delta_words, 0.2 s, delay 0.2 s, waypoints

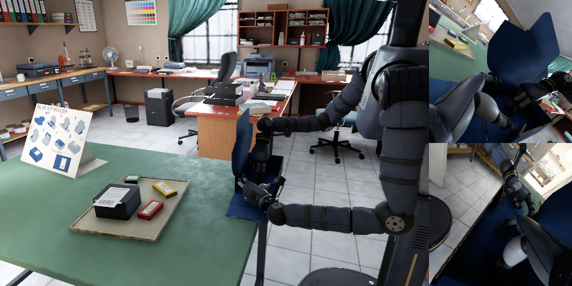R 197 588 1095, -1 100 0, -32 0 -95, 52, tips 16 12 124, 24 79 125, 6 80 125, -10 40 66, -21 39 59. L 157 549 974, 29 15 94, 94 13 -31, 96, tips 15 12 123, 24 -106 124, 6 -106 125, -10 -41 66, -21 -40 59. Base. Camera 1425, -1 37 93, 100 1 0

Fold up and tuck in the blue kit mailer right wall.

R right 1 down 11 away 2 tipaway 0 close 15t497509500i499502500m500501501r500500500l500500500 L right 6 away 22 cw 1t501501500i500500499m500499500r500500500l500500500 B500500499
